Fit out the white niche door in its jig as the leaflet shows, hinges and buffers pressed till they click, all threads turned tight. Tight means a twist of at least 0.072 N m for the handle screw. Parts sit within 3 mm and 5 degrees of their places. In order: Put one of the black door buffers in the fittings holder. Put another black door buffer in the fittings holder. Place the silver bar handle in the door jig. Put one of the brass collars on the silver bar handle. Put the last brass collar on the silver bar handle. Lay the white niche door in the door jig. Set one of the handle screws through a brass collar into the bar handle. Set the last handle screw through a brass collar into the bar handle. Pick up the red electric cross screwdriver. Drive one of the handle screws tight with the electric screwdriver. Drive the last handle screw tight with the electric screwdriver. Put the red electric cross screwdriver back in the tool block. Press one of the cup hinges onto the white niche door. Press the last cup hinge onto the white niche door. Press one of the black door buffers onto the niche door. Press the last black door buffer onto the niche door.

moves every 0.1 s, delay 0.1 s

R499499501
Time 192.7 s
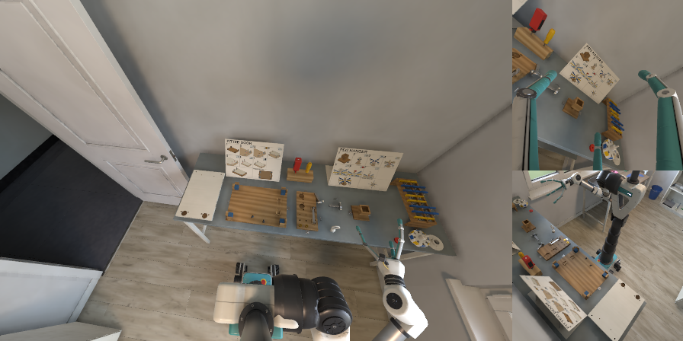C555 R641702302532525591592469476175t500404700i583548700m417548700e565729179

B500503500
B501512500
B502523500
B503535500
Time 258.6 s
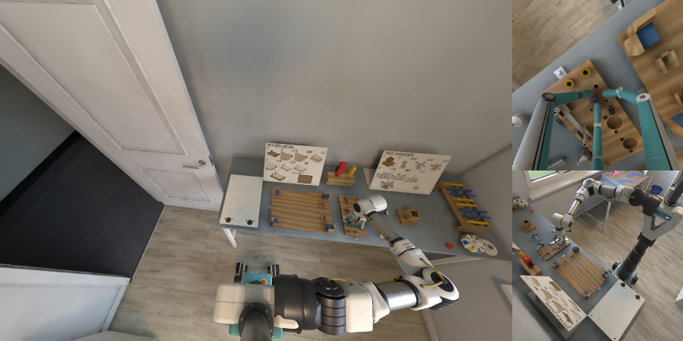C555 R645773335499600500468500595023t500482700i515509699m484509700e640672246

R505473506
R508476509m498501500
R508482510
R505489506
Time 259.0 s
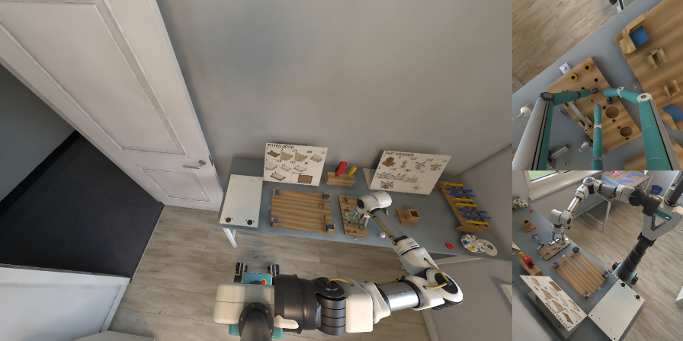C555 R647765337499600500468500595029t500479700i518511700m482511700e640671248

R501494503
hold
hold
R499498499
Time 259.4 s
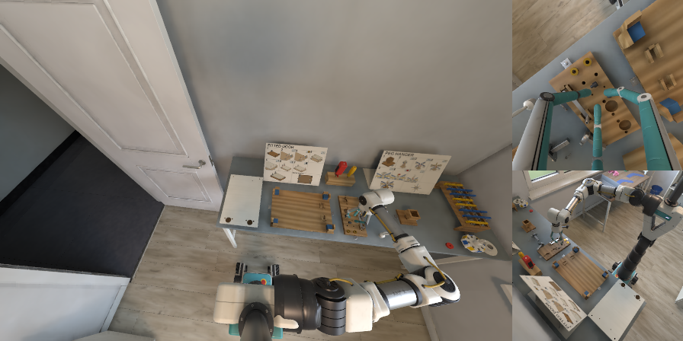C555 R648763339499600500468500595029t500479700i518511700m482511700e639672248

hold
R500498499t500501500i499499500m501500500
R502498501500498500500t500505498i494496498m506497498
R505497503500495500500t500502500i499499500m502499500
R510496506500489500500
R516495509500485499500m498501501
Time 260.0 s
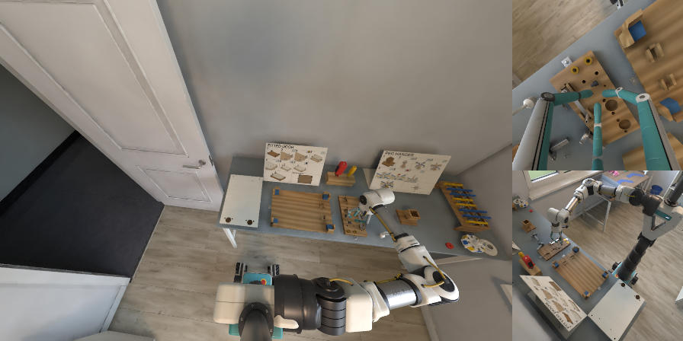C555 R649763339499600500464500593023t500481699i515509699m485509699e639673249

R522493513501479499500
R527492516501474499500
R529492517500472499500
R528493517500472500500
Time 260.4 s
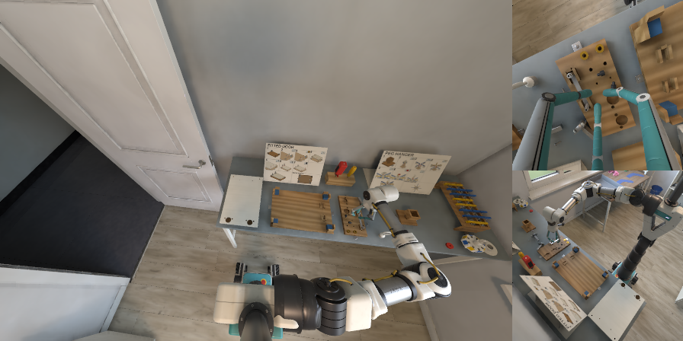C555 R657761344500600500443500582025t500481700i517509700m484510699e638677255

R525494515500476499500
R520496511500480499500
R513502507501487499500
R506506503500492499500
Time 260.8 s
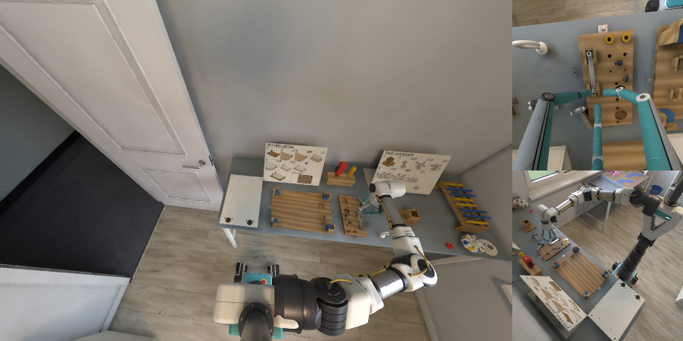C555 R666760349500600500423500564025t500481700i517509700m484510699e635680262

R502506500
hold
hold
hold
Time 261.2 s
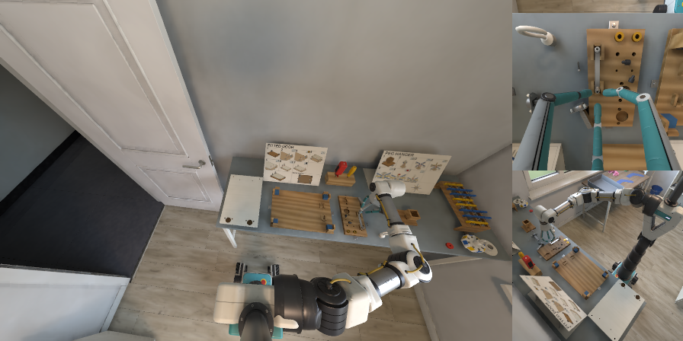C555 R667762349500600500420500560025t500481700i517509700m484510699e634681263

hold
R499506499501500500500
R499514499
R499522499
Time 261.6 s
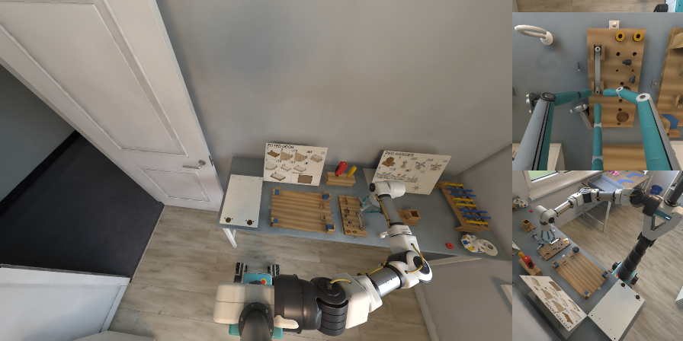C555 R667764350500600500420500560025t500481700i517509700m484510699e634682263

R499524498
R498520499
R498514498
hold
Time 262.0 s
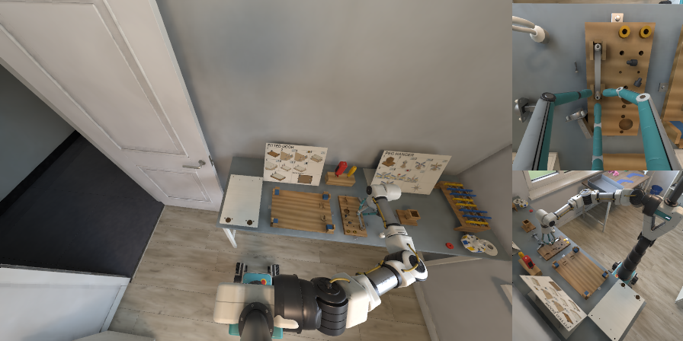C555 R667772349500600500420500560025t500481700i517509700m484510699e633685263

R499502499
hold
hold
hold
